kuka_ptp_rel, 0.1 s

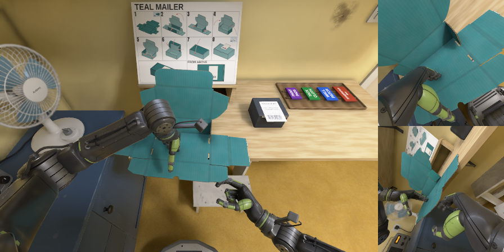R joints -8 53 -52 104 34 33 94, 306 -104 841, 11 99 10, 99 -9 -14, 45, tips 15 17 124, 24 77 125, 6 77 125, -10 40 66, -21 39 59. L joints 53 24 -62 110 48 -103 63, 405 52 898, -39 3 -92, -92 9 39, 96, tips 15 12 123, 21 -102 126, 4 -100 126, -13 -107 121, -28 -105 102. Torso joints 443. Base. Head 0 49. Camera 99 -2 1410, 66 0 -75, 0 -100 0

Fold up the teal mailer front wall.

R: PTP_REL {A1 0.30, A2 -3.47, A3 0.19, A4 0.15, A5 0.09, A6 -2.98, A7 -2.13}
L: SET_middle({middle_x 0.1, middle_y -1.1, middle_z -0.9})
